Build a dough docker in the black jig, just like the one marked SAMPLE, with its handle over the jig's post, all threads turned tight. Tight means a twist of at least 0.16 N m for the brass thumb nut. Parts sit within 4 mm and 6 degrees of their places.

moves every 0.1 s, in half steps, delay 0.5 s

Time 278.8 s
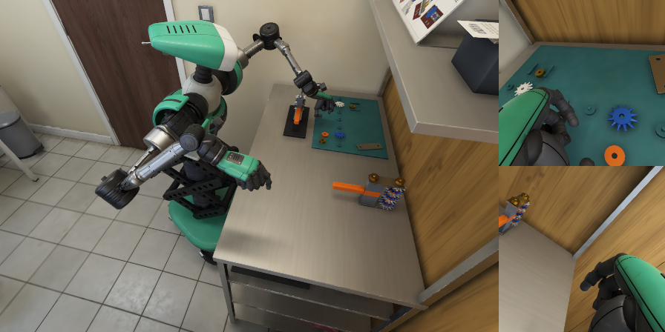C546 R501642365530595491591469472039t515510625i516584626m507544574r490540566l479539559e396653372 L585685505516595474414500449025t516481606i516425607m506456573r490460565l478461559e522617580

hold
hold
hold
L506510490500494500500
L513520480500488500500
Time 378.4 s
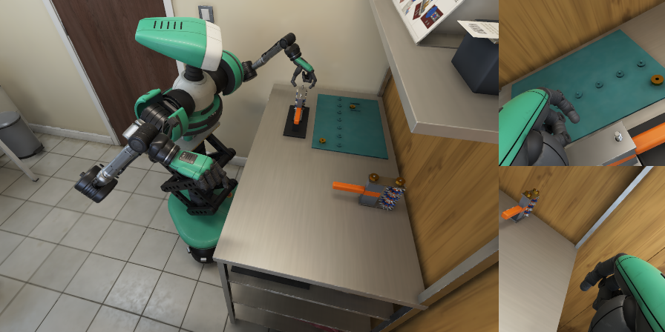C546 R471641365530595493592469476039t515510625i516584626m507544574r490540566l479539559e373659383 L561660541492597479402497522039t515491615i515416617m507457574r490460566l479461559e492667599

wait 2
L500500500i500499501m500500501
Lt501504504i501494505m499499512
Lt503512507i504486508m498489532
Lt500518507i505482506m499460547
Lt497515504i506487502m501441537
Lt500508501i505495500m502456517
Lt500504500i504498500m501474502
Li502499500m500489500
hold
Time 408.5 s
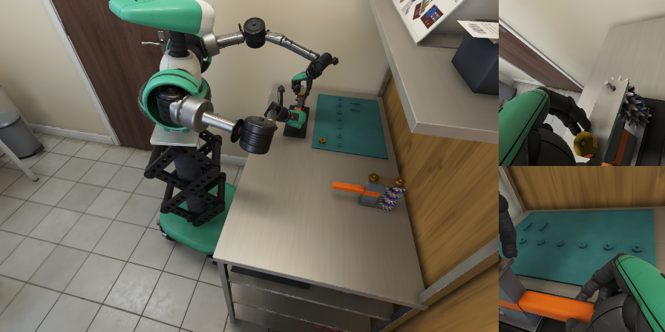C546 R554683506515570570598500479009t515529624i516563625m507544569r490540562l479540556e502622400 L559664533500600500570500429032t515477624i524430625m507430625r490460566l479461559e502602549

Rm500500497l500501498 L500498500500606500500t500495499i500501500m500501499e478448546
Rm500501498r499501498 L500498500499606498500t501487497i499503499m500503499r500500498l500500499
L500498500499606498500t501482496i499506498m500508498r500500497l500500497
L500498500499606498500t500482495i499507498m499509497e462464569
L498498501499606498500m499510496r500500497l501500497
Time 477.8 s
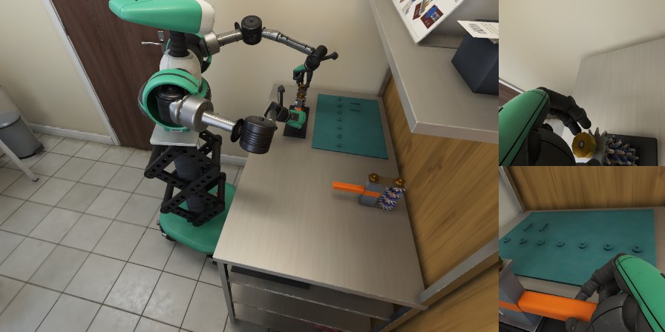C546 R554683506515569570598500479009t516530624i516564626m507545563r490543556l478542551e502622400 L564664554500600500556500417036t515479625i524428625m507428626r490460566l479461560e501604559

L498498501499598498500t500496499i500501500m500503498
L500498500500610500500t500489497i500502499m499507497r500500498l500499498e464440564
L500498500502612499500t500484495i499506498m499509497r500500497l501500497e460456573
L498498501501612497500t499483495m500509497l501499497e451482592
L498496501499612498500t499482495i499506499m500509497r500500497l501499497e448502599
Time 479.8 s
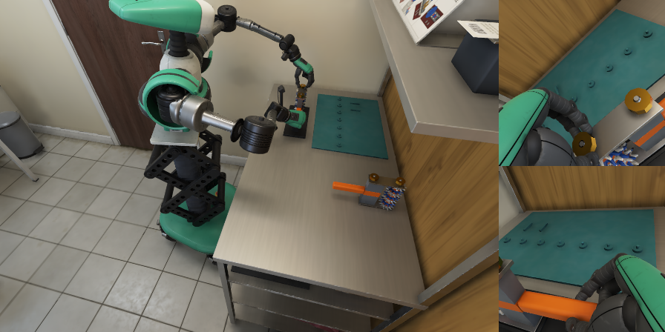C546 R554683506515569570598500479009t516530624i516564626m507545563r490543556l478542551e502622400 L563665553500600501411499547020t516471624i523436625m506435626r490458557l478458551e468603601

L500492500497610499500t498490497i500504499m500507498
L500494500498608501500t500498500i500501500m500502500
L499496498500598500500t500501500i500499500m500499500
L496496497500562500500t500501500i499499500m500499499
L496496497499524503500t499502499i500498499m500498499
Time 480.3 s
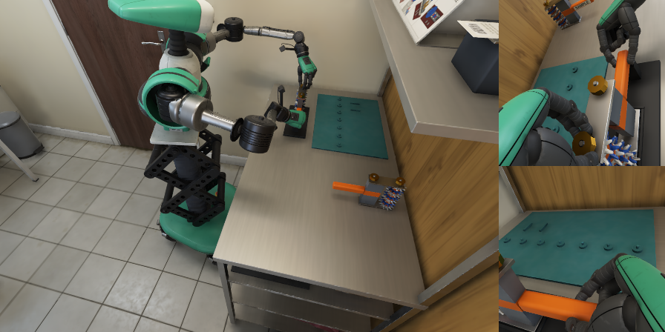C546 R554683506515569570598500479009t516530624i516564626m507545563r490543556l478542551e502622400 L563665554500600501476499597020t516470624i523436625m506434626r490458556l478458551e482613592

Li500497500m500497500
L498500501501500502500t498506500i500493500m500494500r500501502l500501501
Lt498506500i500495500r501503503l501503503
Lt499504500m500497499r500501506l500501504
L500498500500488500500m500500499r500501504l500501503e493494521
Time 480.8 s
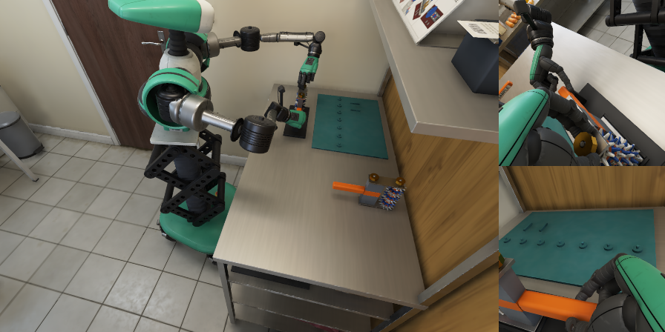C546 R554683506515569571598500479009t516530624i516564625m507545563r490543556l478542551e502622400 L563664554501600500550500587025t517473625i523434626m506433626r490458556l478458551e497614570

L500498500501452502500t500499500r500500503l500499504
L498498501501416502500r500500502l501501504
L496496502498396501500r500500502l501501504e413494618
L496496500498388501500r500500502
L497496499498388501500r500500502
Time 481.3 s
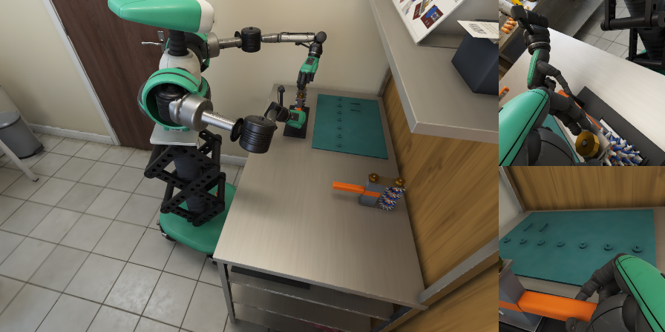C546 R554683506515569570598500479009t515530624i516564626m507545563r490543556l478542551e502622400 L563664554500600500549500587037t515479624i523428625m506427626r490460561l478460554e497614571

L499498498497392499500r500500502
L501498497497398499500e441478544
L501498497497406499500
L499500498500412500500
L500498500500414500500
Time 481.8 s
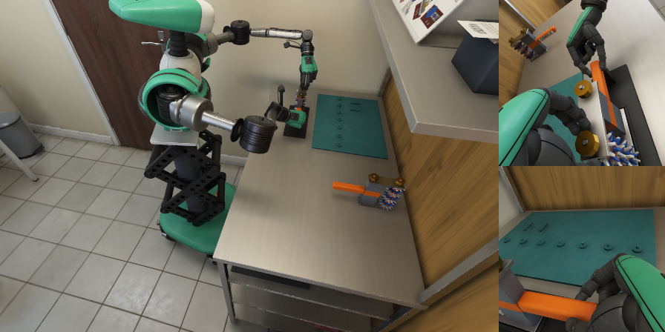C546 R554683506515569570598500479009t515530624i516564626m507545563r490543556l478542551e502622400 L563665554499600501472499596036t515479624i523428625m506427625r490460564l479461559e477612596

L500500500500412500500
L502500499500406500500
L502500499501396502500
L503500501499388503500
L503500501501386502500
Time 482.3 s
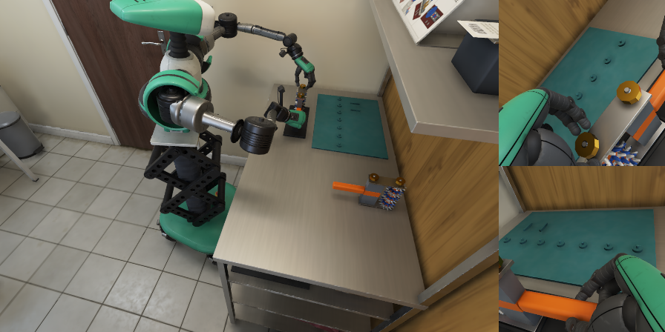C546 R554683506515569570598500479009t516530624i516564626m507545563r490543556l478542551e502622400 L563665553500600500409500542036t515479624i523428625m506427625r490460566l479461559e467607602

L503500501501386502500
L500502500501386502500e573492422
L499502498502386504500
L499500498502386504500
L497504499500386504500e557506410
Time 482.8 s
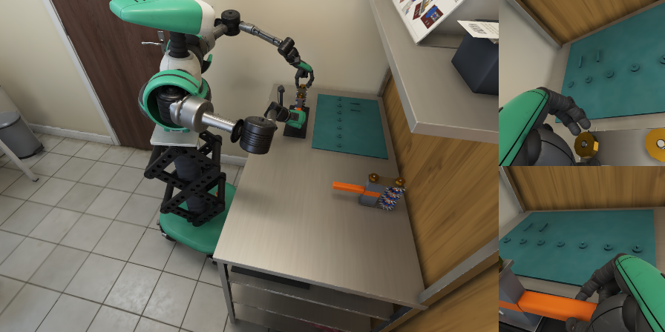C546 R554683506515569570598500479009t516530624i516564626m507545563r490543556l478542551e503623400 L563665553500600499411499454036t515479624i523428625m506427625r490460566l479461559e478604595

L497504499500386504500e547488404
L497500499500388504500e542486399
L497498499499388503500t500499500m500501500
L497500499501404502500t500495500i500504500m500505500e527522418
L498504501499428503500t500495500e517514430
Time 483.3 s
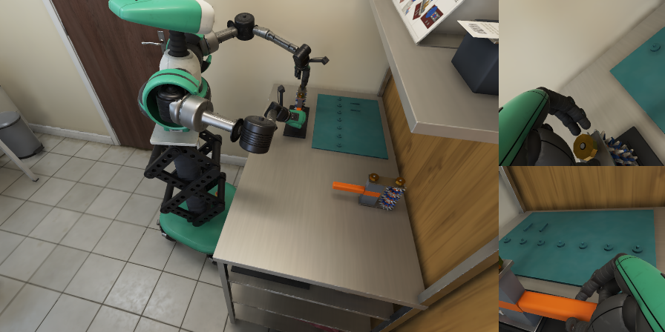C546 R554683506515569570598500479009t516530624i516564626m507545563r490543556l478542551e502622400 L564665554501600500492500400036t515479624i523428625m506427625r490460566l479461559e494605575

L501496502500474500500t500495500i500504500m500505500
L500496500499520498500t500496500i500505500m500505500e495472509
L500498500501564497500t500495500i500505500m500505500
L499498503501594497500t499500500i500505500m501500500
L499498503500608500500t500495498i500502499m500502499e463438567
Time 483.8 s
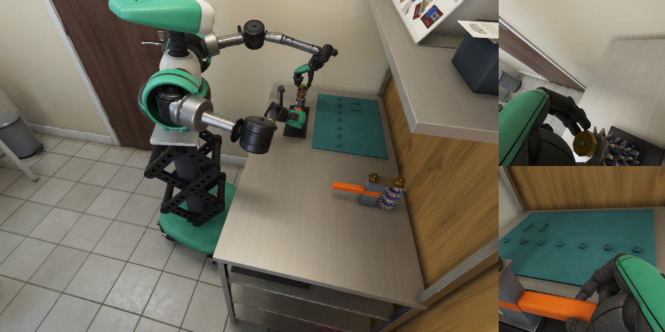C546 R554683506515569570598500479009t515530624i516564626m507545563r490543556l478542551e502622400 L563665554499600500576501435031t515476624i524430625m506430625r490460566l479461559e502606552

L500498500500612500500t501487496i499504498m500505497r500500498l500500498
L499498498500612500500t501481495i499506498m499508497r500500497l501500497e455470582
L499498498499612498500t500483495r500500497e449494596
L498496501499612498500m500508497r500500497l501499497
L499496503499612498500t498485495r500500497
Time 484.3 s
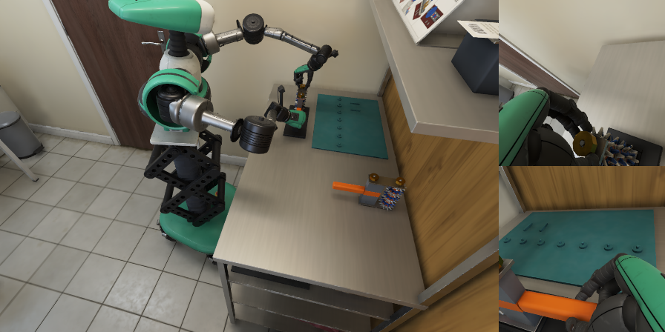C546 R554683506515569570598500479009t516530624i516564626m507545563r490543556l478542551e502622400 L564665554500600500543500410025t515474625i524435626m506434626r490460566l479461559e497594562

L499496503499612498500r500500497l500500498e430526594
L499494503498612496500r500500497l500500498
L500494504498608496500
L500494504498604496500t497485495r500499497l500499498
L502492504499598498500e457524536
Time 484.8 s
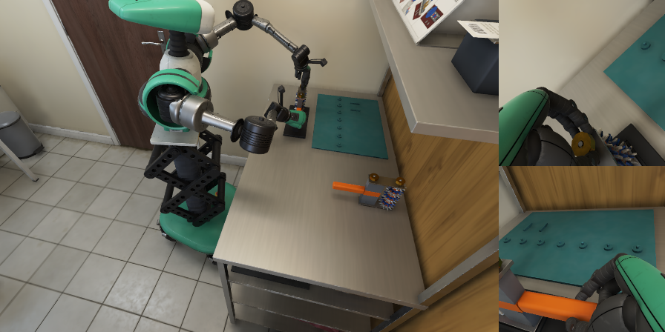C546 R554683506515569570598500479009t515530624i516564626m507545563r490543556l478542551e502622400 L564665553499600500446500416020t518471624i523437625m506435625r490460562l479460556e484591584

L502492504499588498500e473518522
L502492504498582496500t496485495r500499499l500499499e486520513
L504490503496580497500e500536504
L504490503497582499500e513548498
L502490504497584499500t497486496i499506498r499499499l500499499e524554490
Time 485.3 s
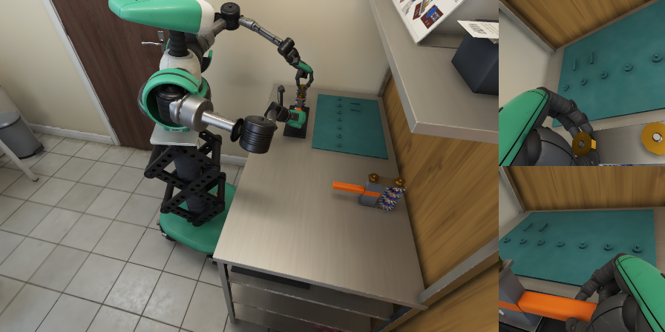C546 R554683506515569570598500479009t516530624i516564626m507545563r490543556l478542551e502622400 L563665553499600500400499498020t518470624i524437625m506434625r490460558l479460553e469599600

L502490504497592499500e543546475
L501492502497602499500e561532455
L503492501497608499500e577518434
L503492501497610499500t497489497i499504499m500508497r500499500e584510413
L500494500497610499500t499496499i500502500m500503499e586508394
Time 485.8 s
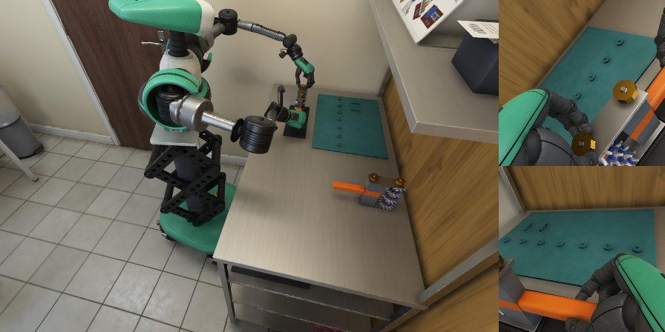C546 R554683506515569570598500479009t516530624i516564626m507545563r490543556l478542551e502622400 L563665553500600501426499567020t516470624i524436625m506434625r490459557l478459551e471608600

L500494500497604499500t501500500i500499500m500499500r500501500
L499496498498574501500t500501500i500499500r500501500
L496496497499534503500t500502500i500498500m500498500
Lt499502500i500498500m500497500
L497500499501500502500t499505500i500495500m500495500r500500501l500501501
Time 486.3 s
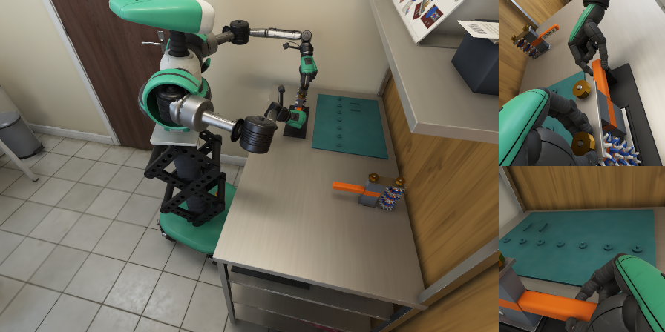C546 R554683506515569570598500479009t516530624i516564626m507545563r490543556l478542551e502622400 L563665554501600501509499600020t516470624i523436625m506433626r490458556l478458551e489614583

Lt498506500i500495500r500501502l500502503
Lr500501506
L498500501501494502500t499502500r500501504l501502505
L498500501501460502500i500499500l501500504
L499498503500422500500r500499504l501500502e438498606
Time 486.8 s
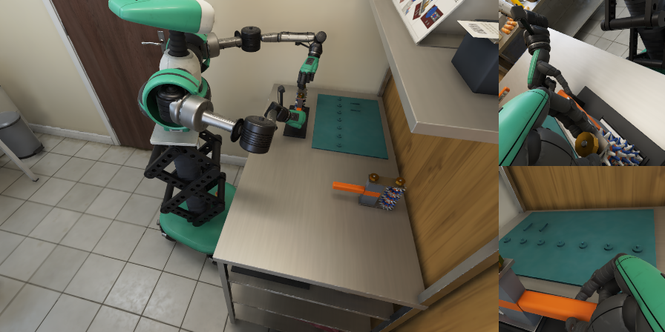C546 R554683506515569570598500479009t515530624i516564626m507545563r490543556l478542551e502622400 L563664554501600499550500587027t517474624i524433625m506430626r490458556l478458551e497614570

L497496504498398501500l500500502
L496496500498390501500e409490606
L498496496498388501500r500500502l500500502
L498498496498390501500
L499498498497396499500r500501501
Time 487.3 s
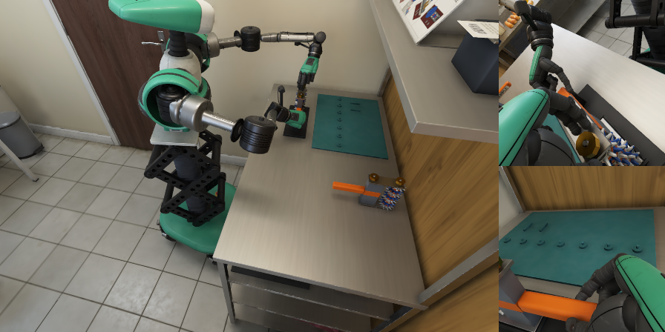C546 R554683506515569571598500479009t516530624i516564626m507545563r490543556l478542551e502622400 L563665554500600501533499594036t515479624i524428625m506427626r490460561l478460556e491614580

L502498499499406498500e455476531
L502498499500412500500l501501501
L500500500498412501500
L501498497498412501500
L500500500500408500500
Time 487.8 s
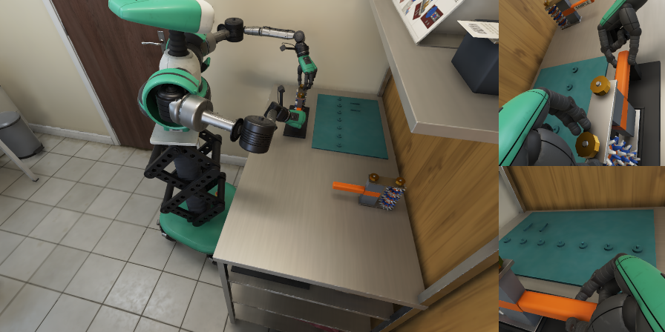C546 R554683506515569570598500479009t515530624i516564626m507545563r490543556l478542551e502622400 L563665554499600501441499581036t515479624i524428625m506427626r490459565l478460559e471611600

L502500499500400500500
L503500501501394502500
L503500501501390502500
L503500501501386502500
L500502500501386502500
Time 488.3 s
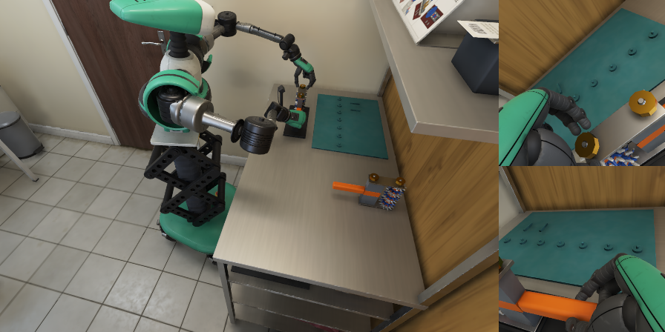C546 R554683506515569570598500479009t516530624i516564626m507545563r490543556l478542551e502622400 L563665553499600500401500514036t515479624i524428625m506427626r490460566l479461560e469606602

L500502500502386504500e571494417
L500502500500386504500
L499500498500386504500e557510412
L495506498500388504500e553502408
L497502499500388504500e542486404
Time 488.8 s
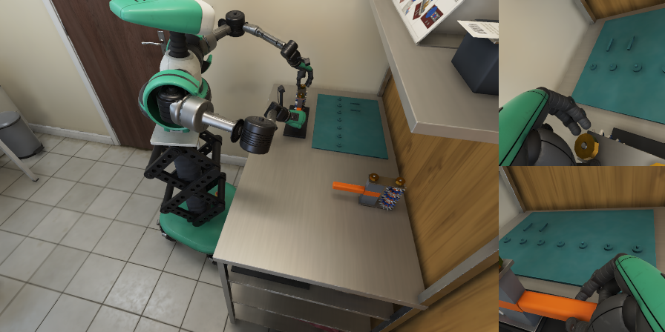C546 R554683506515569570598500479009t516530624i516564626m507545563r490543556l478542551e502622400 L564665554501600499432500427036t515479624i524428625m506427626r490460566l479461560e484605589

L500498500501388502500e535494403
L500498500501398502500t500495500i500505500m500506500e529516413
L497502499499420503500m500501499e520516426
L498500501498458501500t500495500i500505500e513502454
Rt503516495 L502498499499506498500t500495500i500505500m500497500
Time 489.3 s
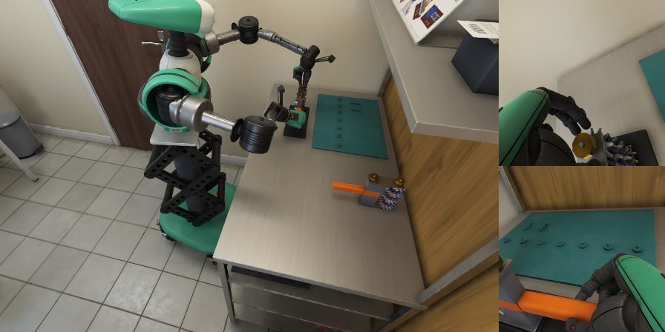C546 R554683506515569570598500479009t516530624i516564626m507545563r490543556l478542551e502622400 L564665554500600500526500404036t515479624i524428625m506427626r490460566l479461560e498604566

L501498502501552497500i500506500
L499498503502586499500t500495500i500503500e475440554
L498498501500606500500t500495499i499503499m500502500
L497498499500612500500t500489497i499504498m500506499r500500497l500500498
L497500499499612498500t500484495i499507498m500508498l501500497
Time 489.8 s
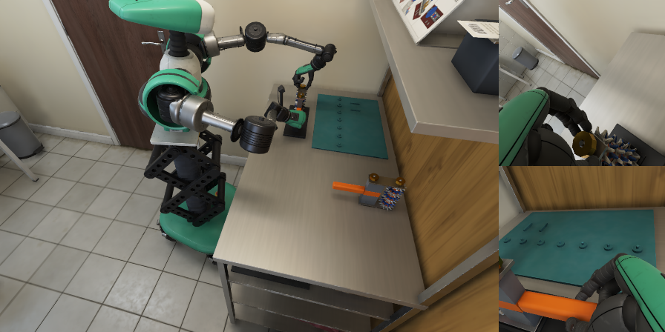C546 R554683506515569570598500479009t515530624i516564626m507545563r490543556l478542551e502622400 L564665554500600500580500440029t515474624i524432626m506428625r490460566l479461560e502604552

L498500501499612498500t499487495i499507498r500500497e451488592
L499498503499612498500t499487496i499506499m500507498r500500497l501499497
L500496504501612497500t497489497m500507498r500500497
L499496503501612497500t498489496r500500497l500500498e432520593
L498496505501612497500t497489496i500502499r500500497l500500498
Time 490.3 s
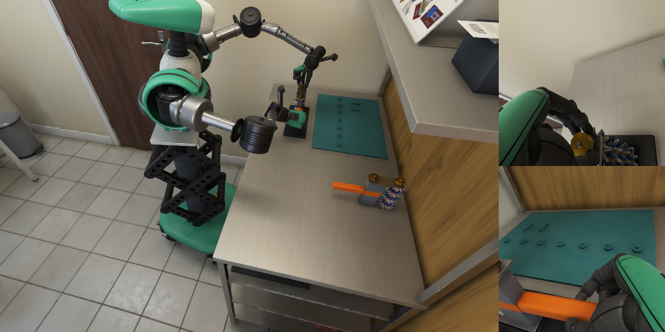C546 R554683506515569571598500479009t516530624i516564626m507545563r490543556l478542551e502622400 L564665554500600500510500400019t517468624i523437625m506430625r490460564l479461559e494591568

L500498509499610498500t497490497i500502500m500503500l500500498
L501496511499608498500t496493498r500499497l500499498
Ri501486495 L501498511499602498500i500503500l500499498
L501500511499592498500t495495499i499506499m500502500
L501500511499580498500i499506498r499499499l500499499e481518516
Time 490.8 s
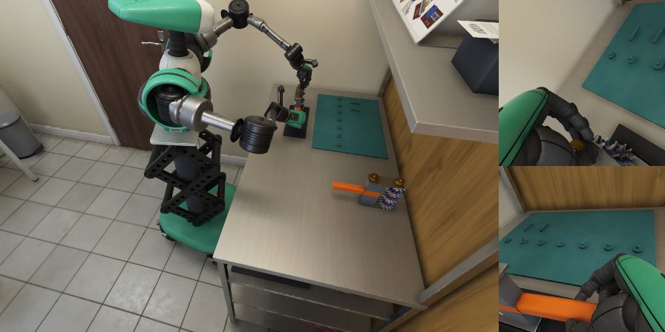C546 R554683506515569571598500479009t515529624i516563625m507545563r490543556l478542551e502622400 L564665552499600500421499439003t521460621i522445623m506438623r490460560l479461555e478594591

L503502510499550498500t495496499i499507498m500502500
L503502510499520498500t495496498i499509497m500503499r500498499l500499499
Rt506519495i502487496 Lr500498499
Lt496496499
R500500500500500500500 L501500502500500500500t495502501i499506498m500498501r499499499l500499499
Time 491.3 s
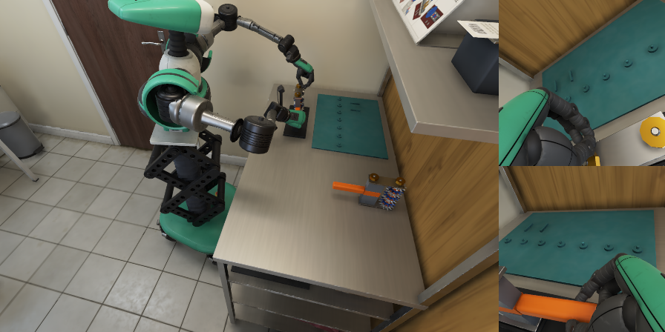C546 R554683506515569571598500479010t514528624i516562625m507545563r490543556l478542551e502622400 L563664552499600500403499524000t522453620i523443625m506441623r490459557l479459552e468600601

Lt494509503i500502500m500495503
R501500502 Lr500500501l501501501
Lr500501503l501502503
Lt496506502m500499500r500501504l501502503
Lt497504501i499503499m500500499r500501503l501501503
